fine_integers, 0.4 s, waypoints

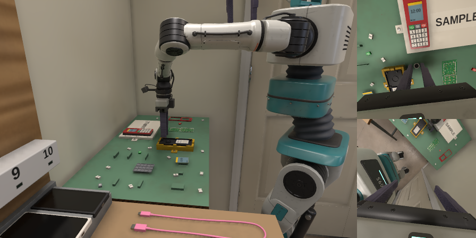R 313 -27 504, -4 -11 -99, 92 -40 1, 128. L 509 250 24, 0 0 -100, 53 -85 0, 28. Base. Camera -126 938 388, 60 -74 -30, -78 -63 0
31284,-2680,50412,25631,16834,-1383,12800,50874,25002,2394,-30194,-8612,4,2832,0,0,0

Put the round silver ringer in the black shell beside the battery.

31300,-2671,50405,25629,16834,-1385,12800,50970,24996,1361,-30182,-8651,22,1732,-19,-1,4
